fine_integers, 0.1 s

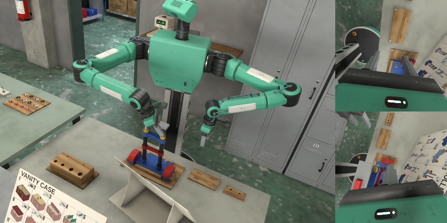R 554 53 352, -13 51 -85, 97 23 -1, 0. L 387 259 241, 0 -1 -100, 98 -21 0, 60. Base. Camera 1537 269 1141, -82 -16 -55, -26 96 10
55444,5273,35228,-16554,-20868,-4570,0,38736,25896,24057,24339,19733,-171,5975,0,0,0

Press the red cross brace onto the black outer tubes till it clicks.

55731,4773,31246,-14698,-20732,-5119,26,38743,25910,24035,24335,19729,-180,5975,0,1,2
